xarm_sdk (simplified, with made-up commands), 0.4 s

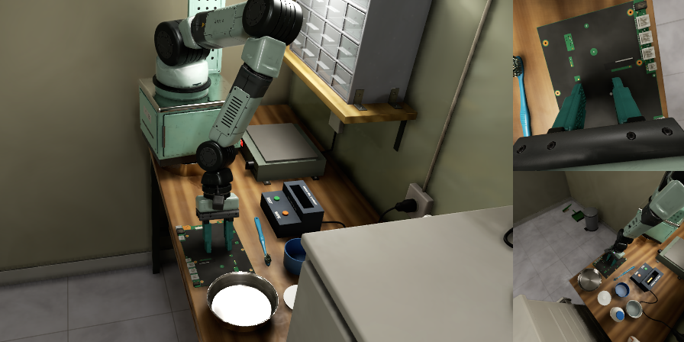R 421 -78 801, 35 -6 -93, -17 -98 0, 40. Camera 1233 -464 1591, -73 42 -53, 44 89 10
arm.set_servo_cartesian([421.0, -78.0, 800.7, 180.0, -21.1, -10.0])
arm.set_gripper_position(358)

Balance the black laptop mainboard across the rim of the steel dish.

arm.set_servo_cartesian([416.5, -106.5, 797.7, 179.9, -21.1, -9.9])
